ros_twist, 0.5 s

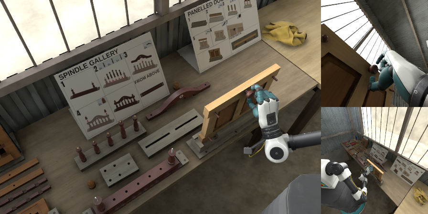R 241 -451 266, 51 -86 -3, 2 -2 100, 28, tips 16 18 106, 16 77 107, 6 44 73, -10 40 63, -22 39 58. Base. Camera 432 213 1051, 11 -57 -82, -98 -18 0

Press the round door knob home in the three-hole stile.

twist: {linear: {x: -0.022, y: 0.022, z: 0.000}, angular: {x: 0.00, y: 0.00, z: 0.00}}
gripper: {position: 0.028}
thumb: {thumb_x: 0.000, thumb_y: 0.000, thumb_z: 0.000}
index: {index_x: 0.000, index_y: -0.002, index_z: 0.000}
middle: {middle_x: 0.000, middle_y: 0.000, middle_z: 0.002}
ring: {ring_x: 0.000, ring_y: 0.000, ring_z: 0.000}
little: {little_x: 0.001, little_y: 0.001, little_z: 0.003}
cmd_vel: {linear: {x: 0.000, y: 0.000}, angular: {z: 0.000}}
